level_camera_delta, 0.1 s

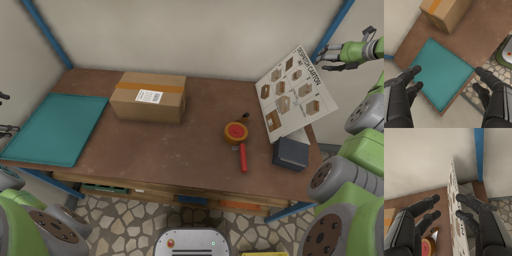R 525 426 626, -25 69 68, 90 42 -9, 30, tips 19 -23 147, 18 23 147, -18 23 147, -18 -23 147. L -594 440 355, 22 86 46, 48 31 -82, 105, tips 18 60 147, 18 -60 147, -18 -60 147, -18 61 147. Base. Head 0 55. Camera 749, 0 82 57, 100 0 0

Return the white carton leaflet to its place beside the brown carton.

R515523503500495500499i500500500m500501500r500500500 L500500500500500500501t500500500i500501500m500499500r500500500 B500500500
